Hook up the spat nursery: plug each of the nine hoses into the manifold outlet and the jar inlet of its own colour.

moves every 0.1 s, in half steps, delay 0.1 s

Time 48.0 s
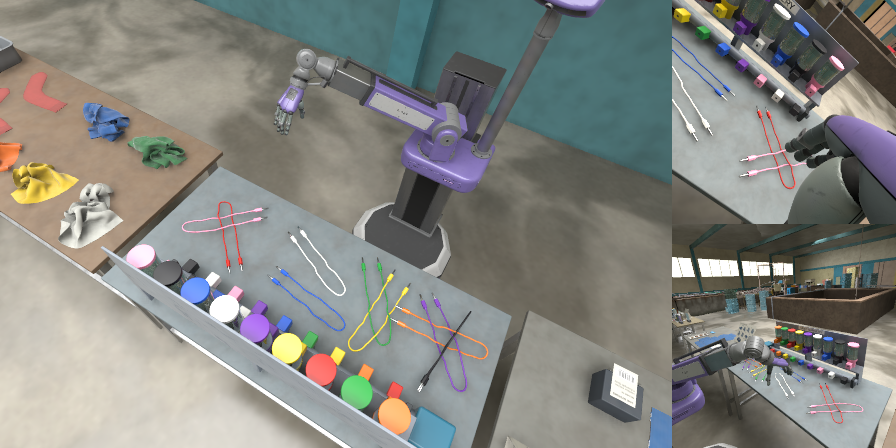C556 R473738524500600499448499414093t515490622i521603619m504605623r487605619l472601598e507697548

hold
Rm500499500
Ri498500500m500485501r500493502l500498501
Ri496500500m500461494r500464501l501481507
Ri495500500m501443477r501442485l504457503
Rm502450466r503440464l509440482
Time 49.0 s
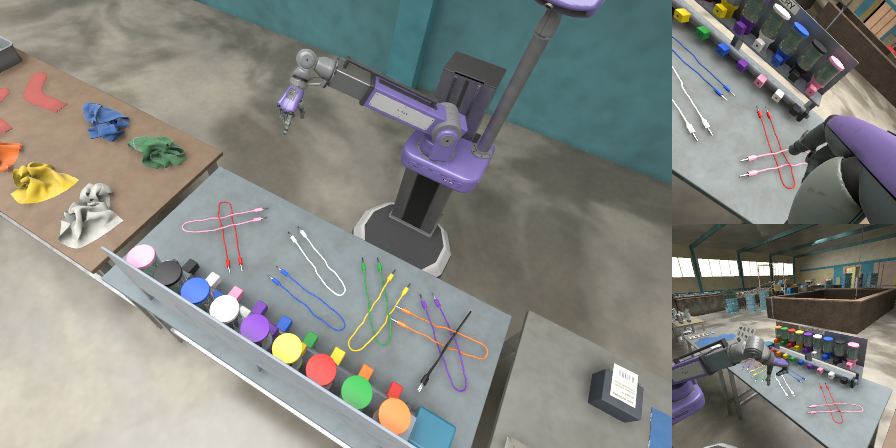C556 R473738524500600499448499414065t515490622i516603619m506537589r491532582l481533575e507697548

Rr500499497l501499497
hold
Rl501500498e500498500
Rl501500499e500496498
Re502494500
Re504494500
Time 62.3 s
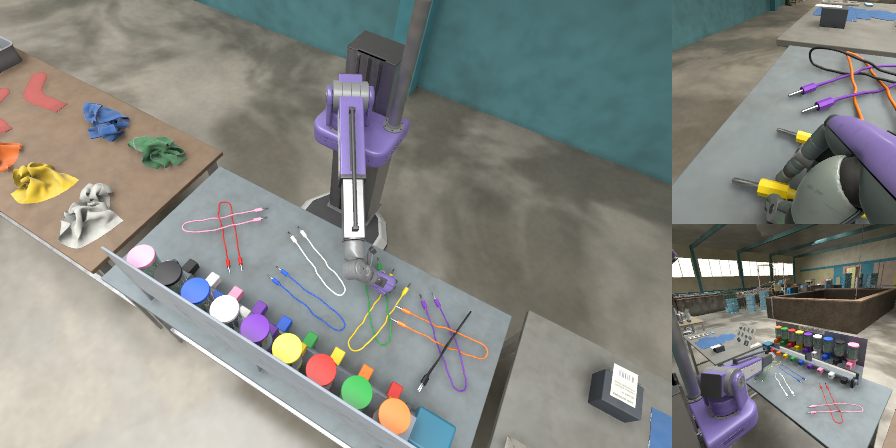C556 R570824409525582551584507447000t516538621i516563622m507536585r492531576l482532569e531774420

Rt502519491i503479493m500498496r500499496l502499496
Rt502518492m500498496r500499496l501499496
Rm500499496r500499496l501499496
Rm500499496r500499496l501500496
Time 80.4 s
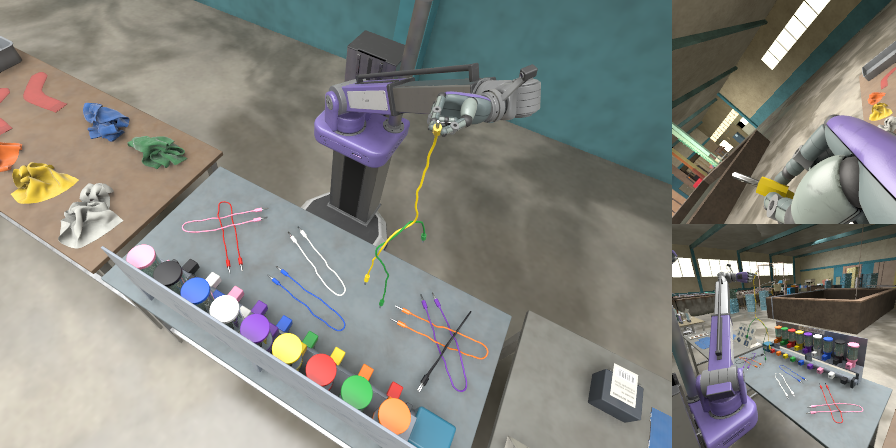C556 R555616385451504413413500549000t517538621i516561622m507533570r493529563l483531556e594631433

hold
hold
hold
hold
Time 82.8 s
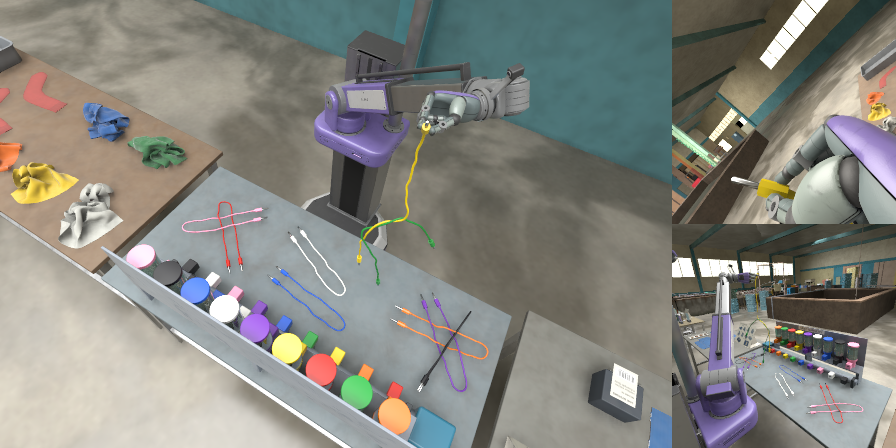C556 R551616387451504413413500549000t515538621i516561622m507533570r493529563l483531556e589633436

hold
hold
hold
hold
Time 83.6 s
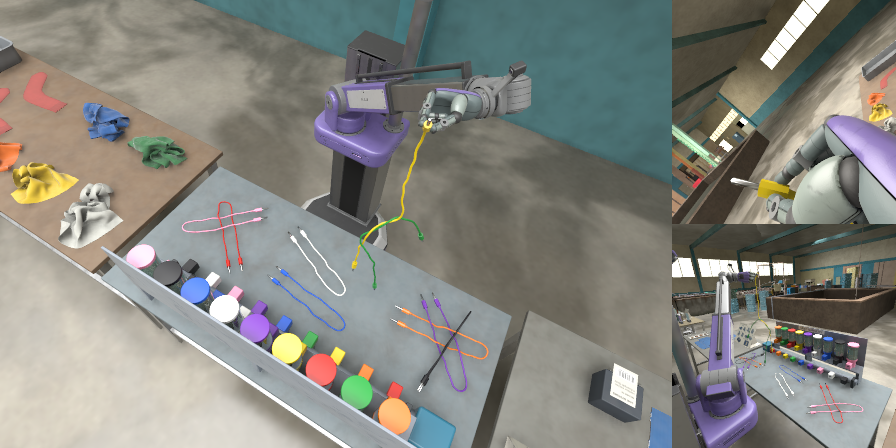C556 R551616387451504413413500549000t514538621i516561622m507533570r493529563l483531556e590632436

hold
Rt506530484
hold
hold
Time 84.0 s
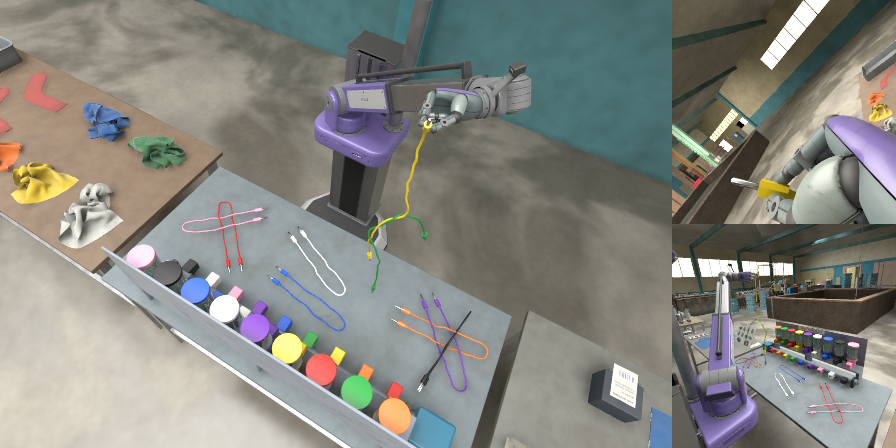C556 R551616387451504413413500549000t514538621i516561622m507533570r493529563l483531556e590632436

hold
hold
hold
hold
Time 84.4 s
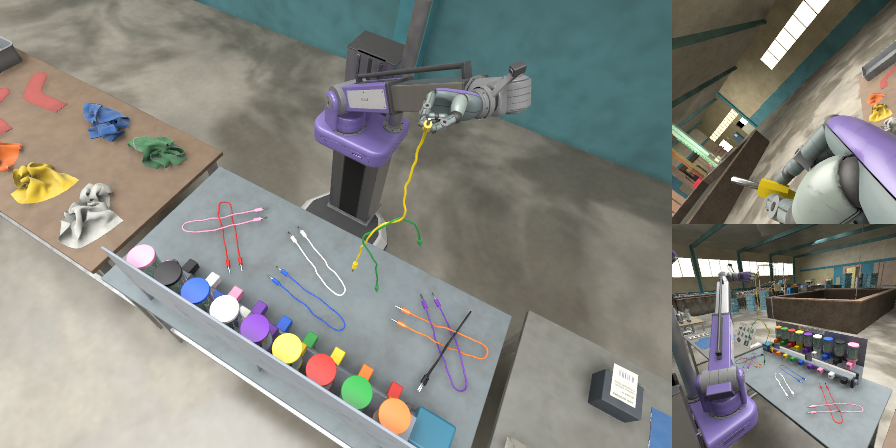C556 R551616387451504413413500549000t515538621i516561622m507533570r493529563l483531556e590632436

hold
hold
hold
hold
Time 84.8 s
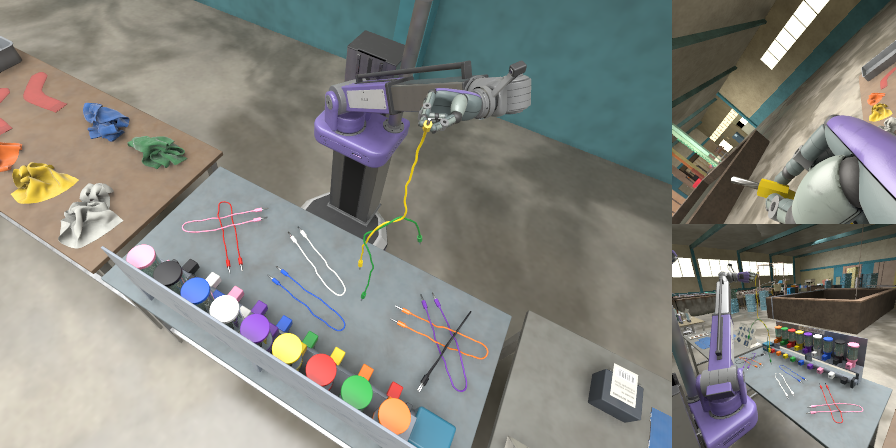C556 R551616387451504413413500549000t515538621i516561622m507533570r493529563l483531556e590632436

hold
hold
hold
hold
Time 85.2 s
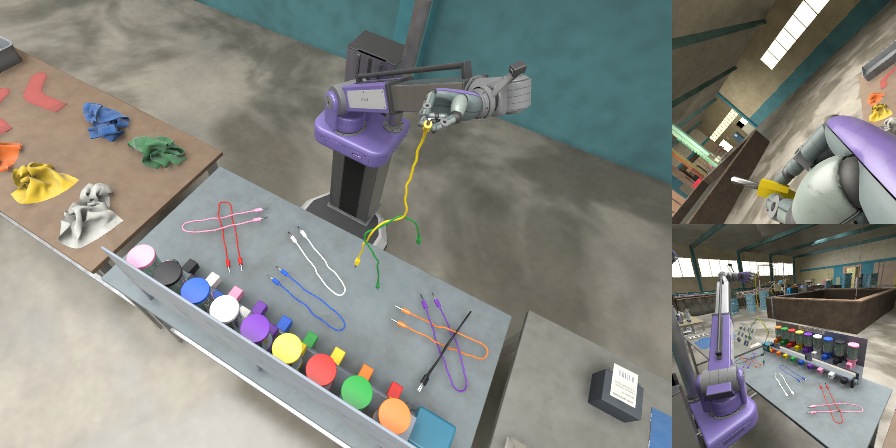C556 R551616387451504413413500549000t515538621i516561622m507533570r493529563l483531556e590632436

hold
hold
hold
hold
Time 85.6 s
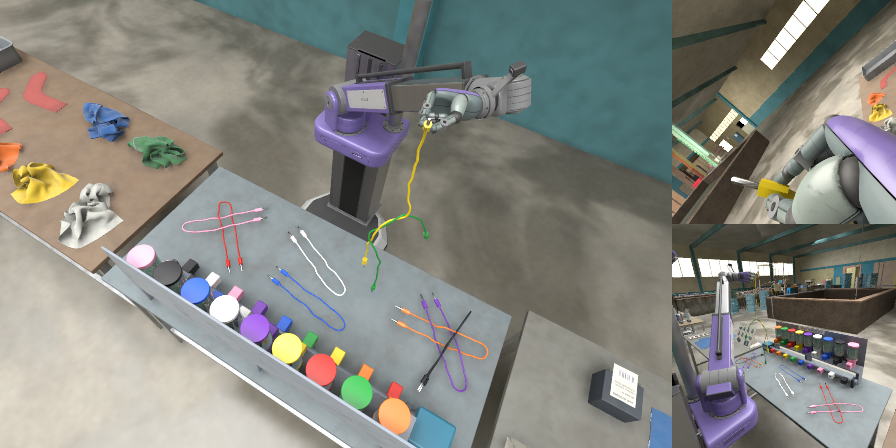C556 R551616387451504413413500549000t515538621i516561622m507533570r493529563l483531556e590632436

hold
hold
hold
hold
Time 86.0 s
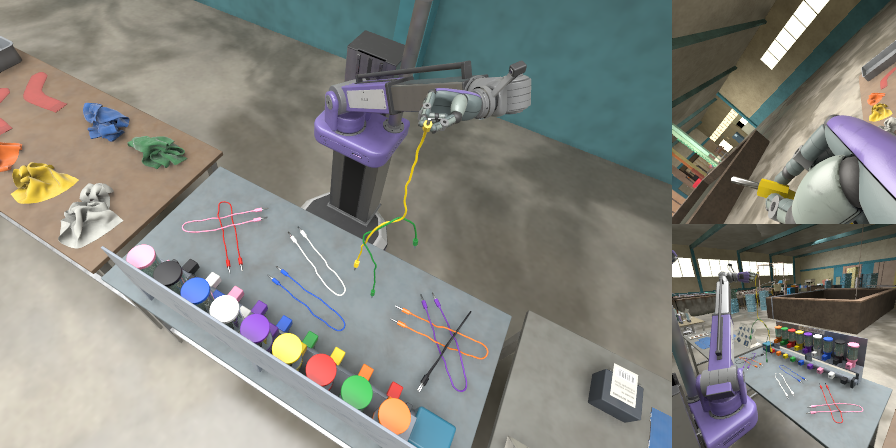C556 R551616387451504413413500549000t515538621i516561622m507533570r493529563l483531556e590632436

hold
hold
hold
hold
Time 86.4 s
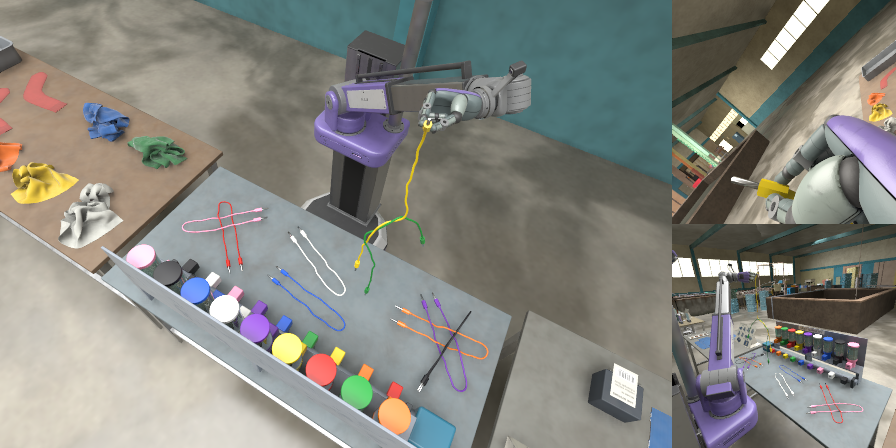C556 R551616387451504413413500549000t515538621i516561622m507533570r493529563l483531556e590632436

Rt507530483
hold
hold
hold
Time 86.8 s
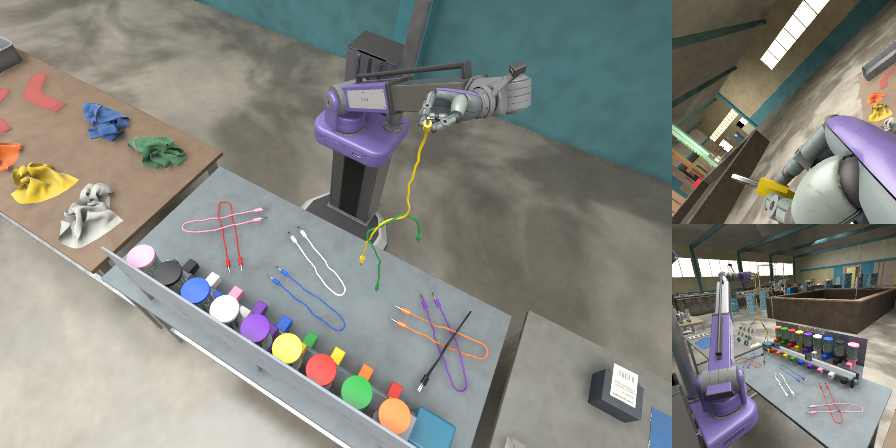C556 R551616387451504413413500549000t517538621i516561622m507533570r493529563l483531556e590632436

hold
Rt503530484
hold
hold
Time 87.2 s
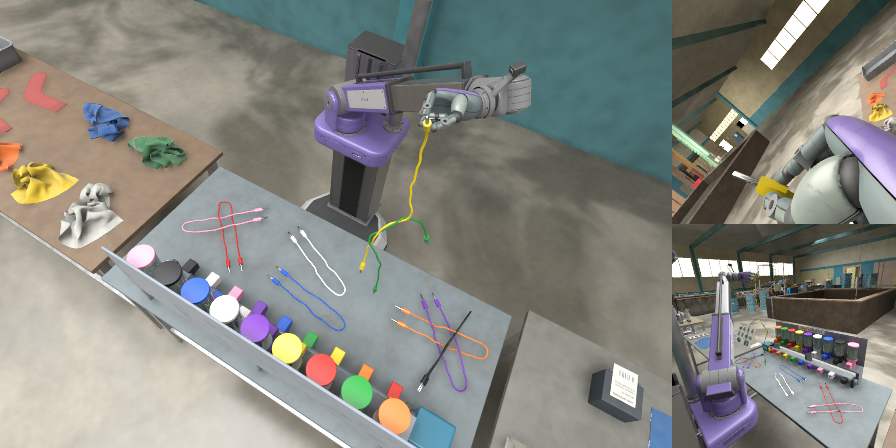C556 R551616387451504413413500549000t517538621i516561622m507533570r493529563l483531556e590632436

hold
hold
hold
hold
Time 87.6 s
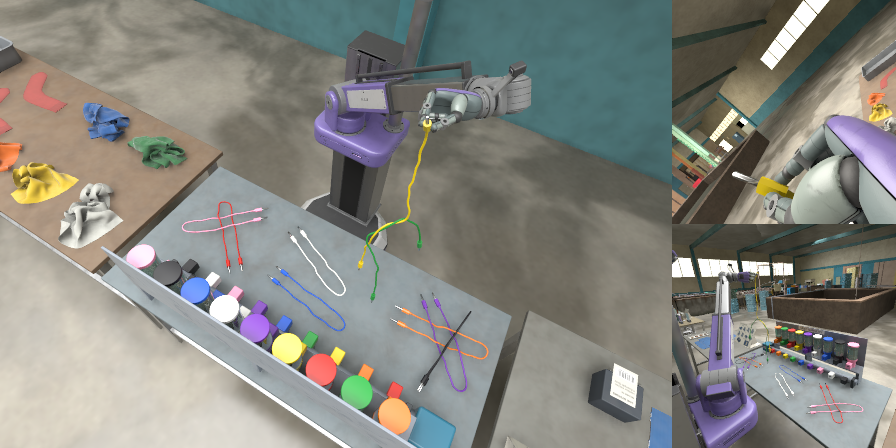C556 R551616387451504413413500549000t517538621i516561622m507533570r493529563l483531556e590632436

hold
hold
hold
hold
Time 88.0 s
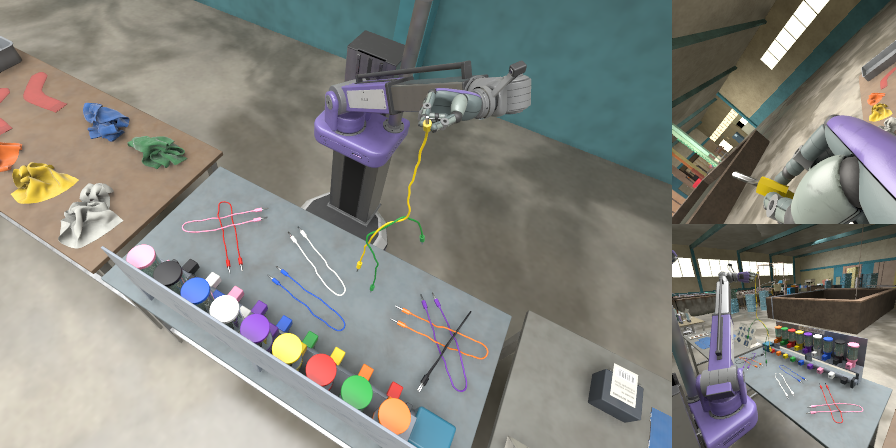C556 R551616387451504413413500549000t517538621i516561622m507533570r493529563l483531556e590632436

hold
hold
hold
hold
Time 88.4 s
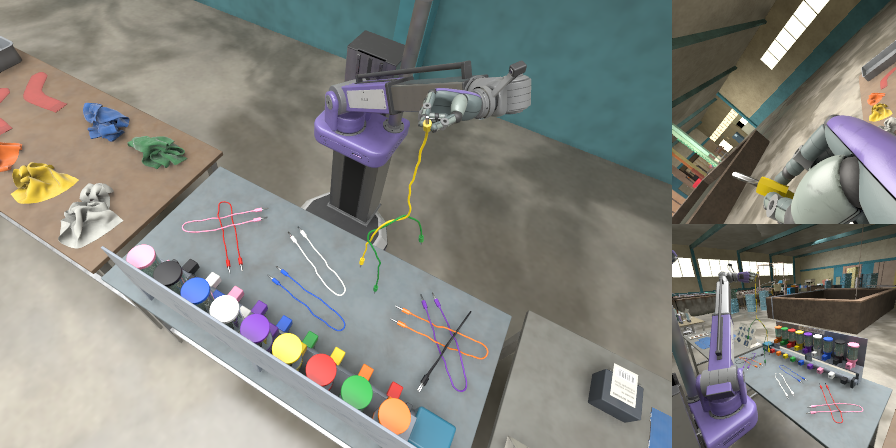C556 R551616387451504413413500549000t517538621i516561622m507533570r493529563l483531556e590632436

hold
hold
hold
hold
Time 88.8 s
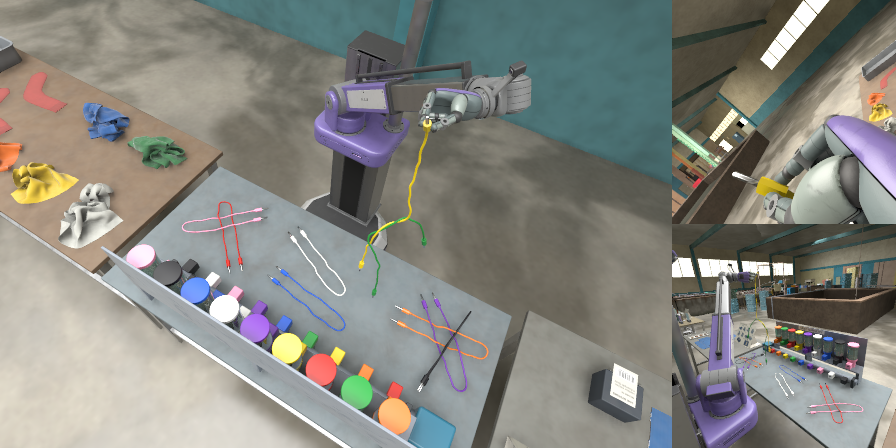C556 R551616387451504413413500549000t517538621i516561622m507533570r493529563l483531556e590632436

Rt502530484
hold
hold
hold
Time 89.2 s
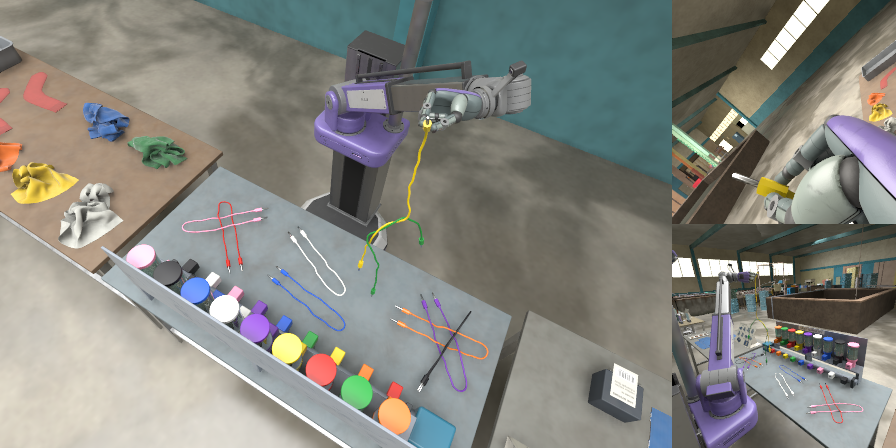C556 R551616387451504413413500549000t516538621i516561622m507533570r493529563l483531556e590632436

hold
hold
R494498503 B500502500
R492498505 B500503500
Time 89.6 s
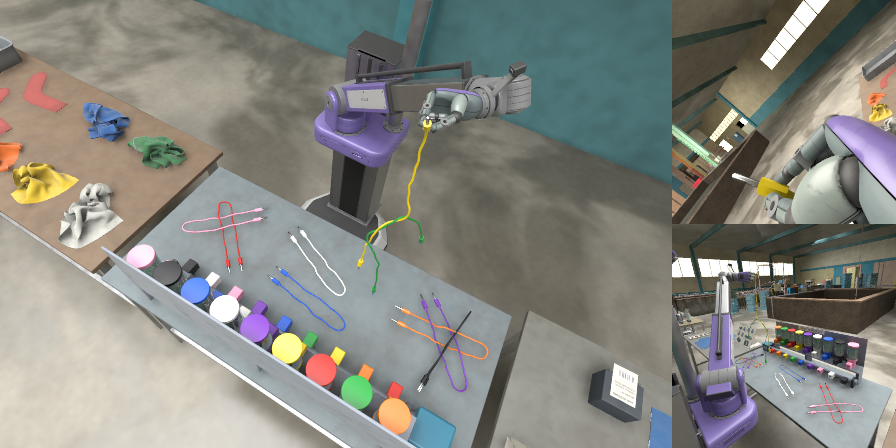C556 R551616387451504413413500549000t516538621i516561622m507533570r493529563l483531556e590632436

R489498507 B500505500
R487496509 B500506500
R485498509 B500507500
R483498511 B499508500
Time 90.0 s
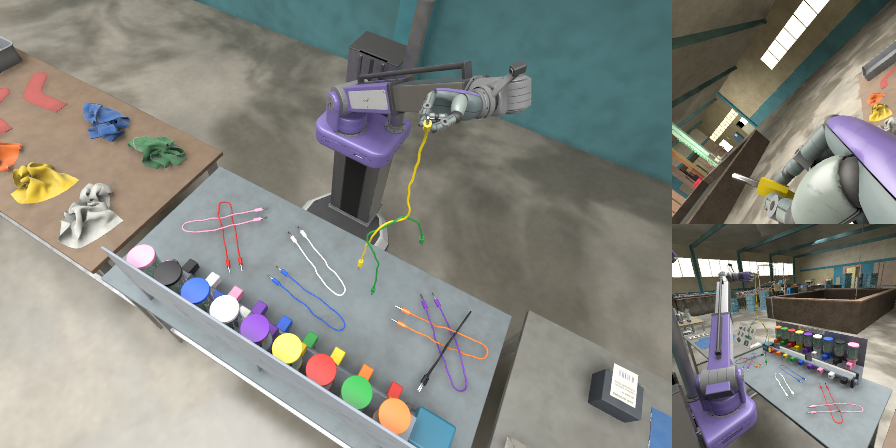C556 R551616387451504413413500549000t516538621i516561622m507533570r493529563l483531556e590632436

R479498512 B499509500
R477498514 B500511500
R475498514 B500512500
R473498514 B500513500
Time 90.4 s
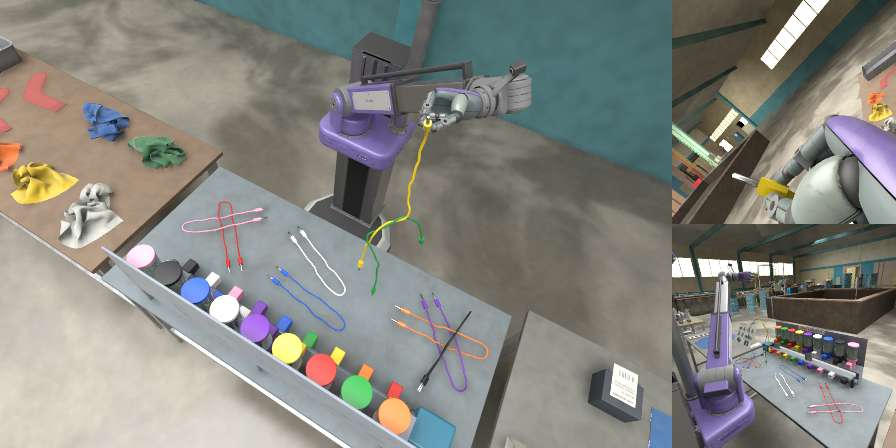C556 R551616387451504413413500549000t516538621i516561622m507533570r493529563l483531556e590632436

R473498516 B499513500
R470498518 B499514500
R470498518 B499515500
R468498519 B500515500
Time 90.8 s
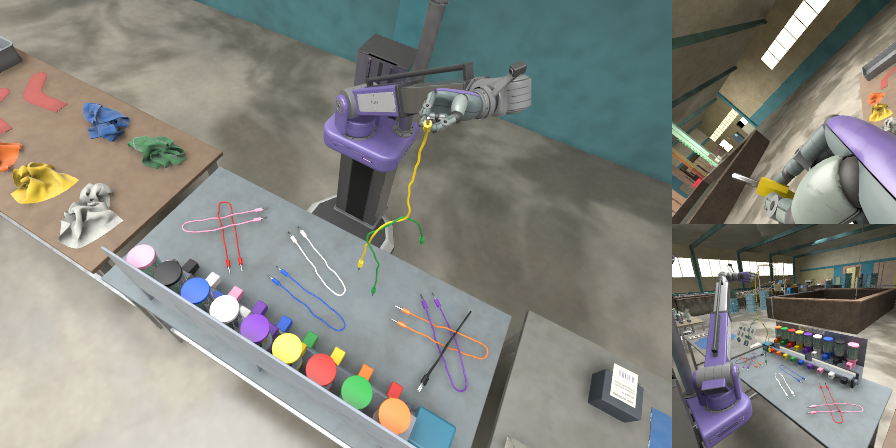C556 R551616387451504413413500549000t516538621i516561622m507533570r493529563l483531556e591632436

R466498519 B500516500
R466498519 B500517500
R468498519 B499517500
R468498519 B499517500
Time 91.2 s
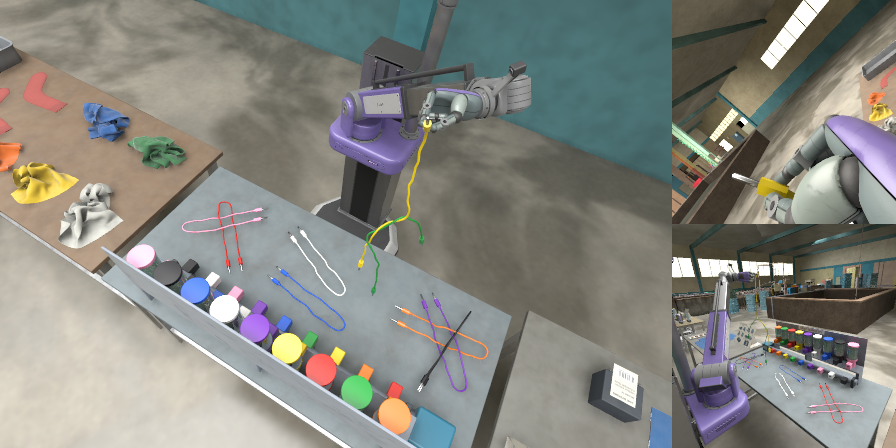C556 R551616387451504413413500549000t516538621i516561622m507533570r493529563l483531556e591633436

R464498521 B499517500
R464498519 B500517500
R466498519 B500517500
R466498519 B500516500
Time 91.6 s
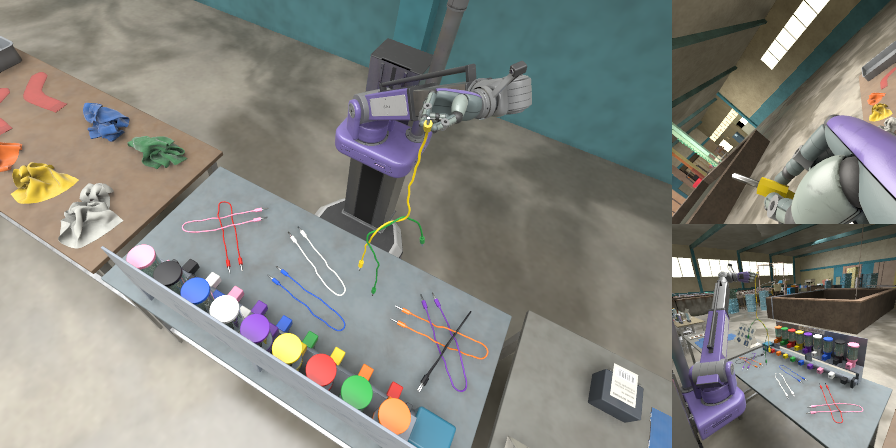C556 R551616387451504413413500549000t516538621i516561622m507533570r493529563l483531556e592633435

R466498519 B499516500
R466498519 B499516500
R472498518 B499515500
R470498518 B500515500
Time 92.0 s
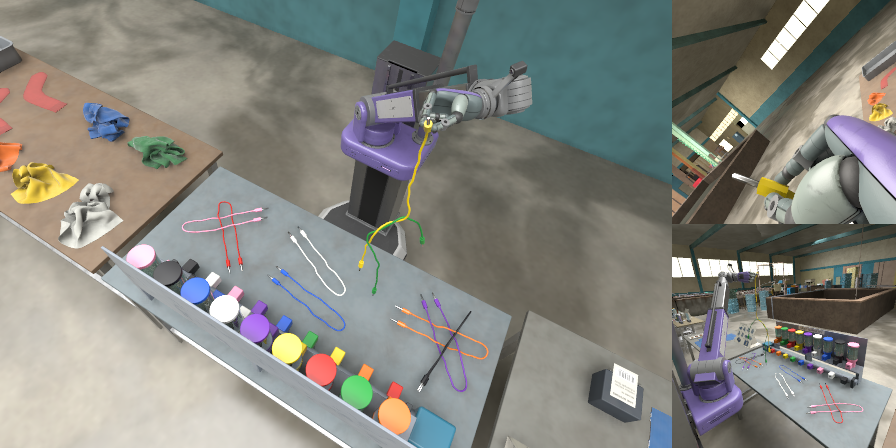C556 R551616387451504413413500549000t516538621i516561622m507533570r493529563l483531556e593633435

R470498518 B500514500
R473498514 B500513500
R475498516 B499512500
R477498514 B499511500
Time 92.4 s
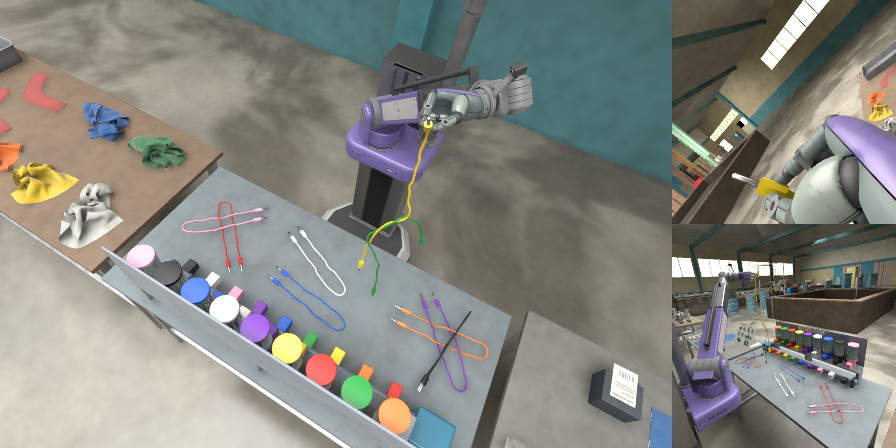C556 R551616387451504413413500549000t516538621i516561622m507533570r493529563l483531556e594634435

R481498512 B500510500
R479498510 B500509500
R483500509 B500507500
R485498511 B500506500
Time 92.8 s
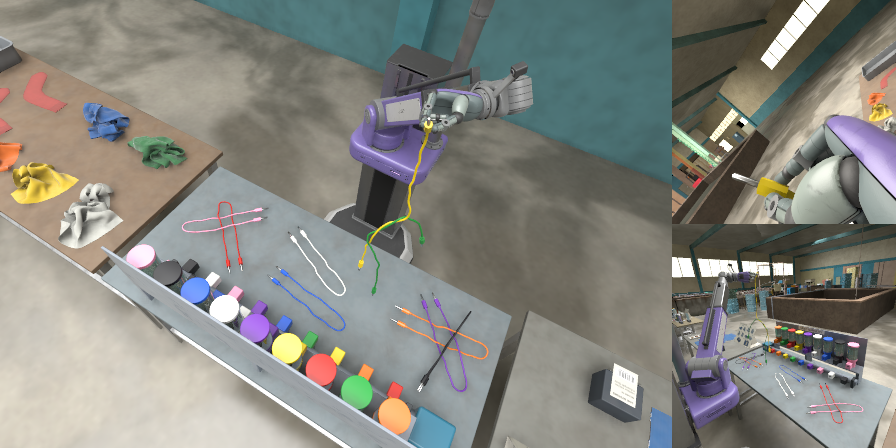C556 R551616387451504413413500549000t516538621i516561622m507533570r493529563l483531556e594634435

R489498509 B500505500
R492498505 B499504500
hold
hold
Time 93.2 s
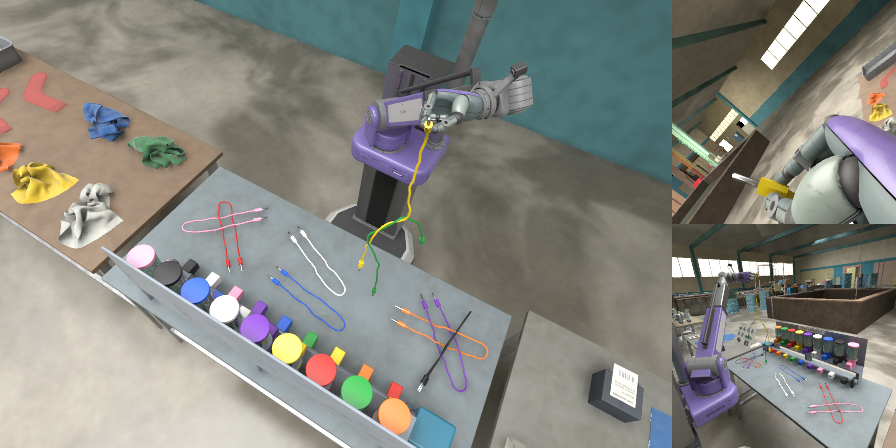C556 R551616387451504413413500549000t516538621i516561622m507533570r493529563l483531556e595634435

R496498504
hold
hold
hold
hold
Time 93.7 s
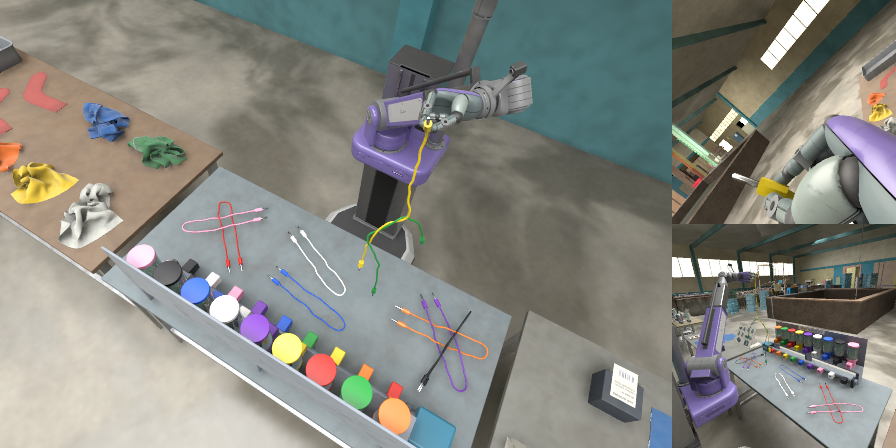C556 R551616387451504413413500549000t516538621i516561622m507533570r493529563l483531556e595634435

hold
R496510500502500498500
R492524497
R487546493506500497500
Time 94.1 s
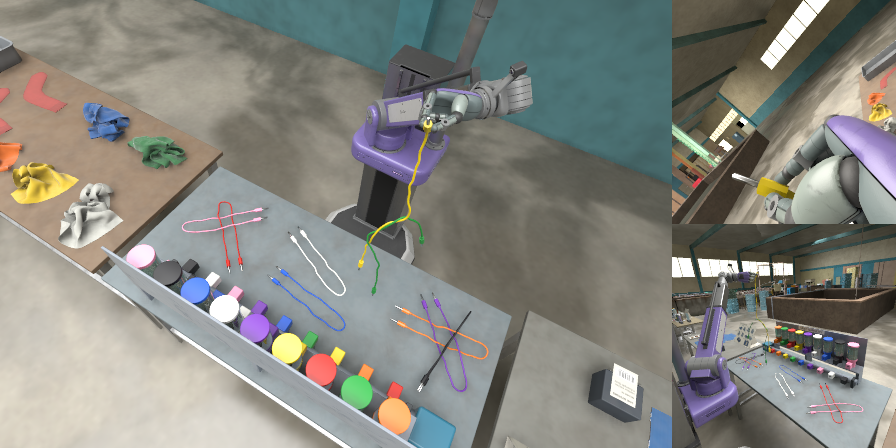C556 R551616387451504413413500549000t516538621i516561622m507533570r493529563l483531556e594634435

R483566489510500495500
R483586485513500493500
R483596485513498493500
R485602489515498491500
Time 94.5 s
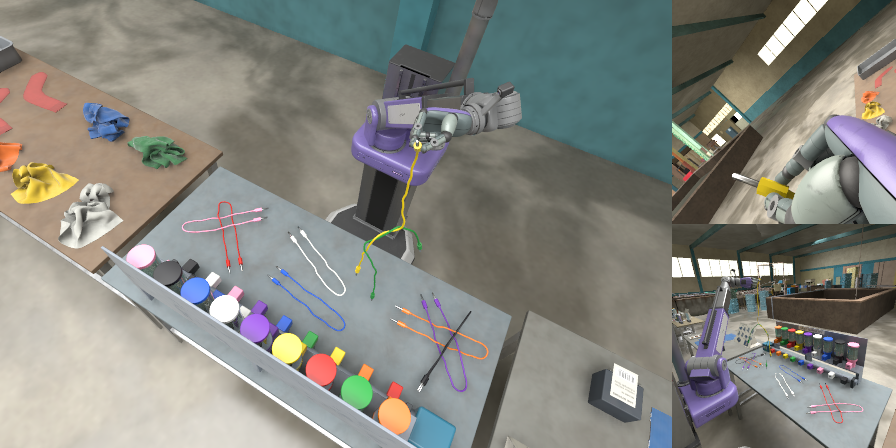C556 R548629384451511414413500549000t516538621i516561622m507533570r493529563l483531556e592643434

R487600493515500491500
R492600495515500491500
R496602498515500491500
R500604500515500491500
